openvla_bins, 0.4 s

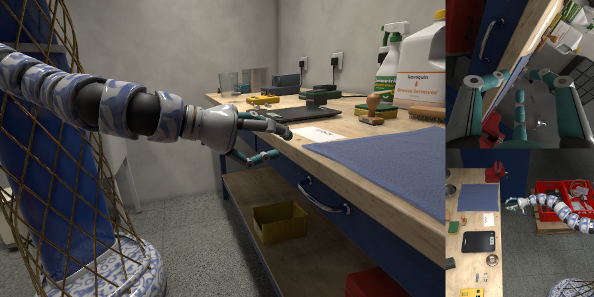R 103 -18 449, 95 16 26, 23 -94 -25, 39, tips 0 -28 146, 24 14 147, -24 14 147. Camera 319, -8 -95 -32

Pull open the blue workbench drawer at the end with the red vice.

130 153 136 128 128 128 71 128 128 128 128 128 128 128 128 128
